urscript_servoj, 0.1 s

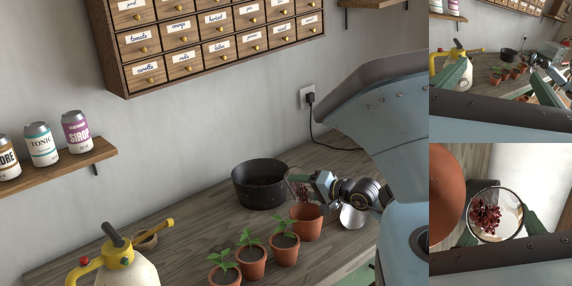R joints -39 14 58 134 -139 32 -110, 258 -593 141, 86 -49 -15, 31 27 91, 63. L joints 42 30 -9 121 -77 68 -20, 402 93 363, 16 -99 -7, -99 -16 -1, 110. Torso joints 304. Camera 196 547 835, 23 -88 -42, -97 -19 -13
servoj([-0.6811, 0.2488, 1.0186, 2.3313, -2.4269, 0.5641, -1.9201]) # right
rq_move(108) # right
servoj([0.7337, 0.5315, -0.1551, 2.1069, -1.3485, 1.1934, -0.3571]) # left
rq_move(0) # left
set_torso([0.304])

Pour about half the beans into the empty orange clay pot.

servoj([-0.6761, 0.2568, 1.0245, 2.3305, -2.4183, 0.5885, -1.9019]) # right
rq_move(134) # right
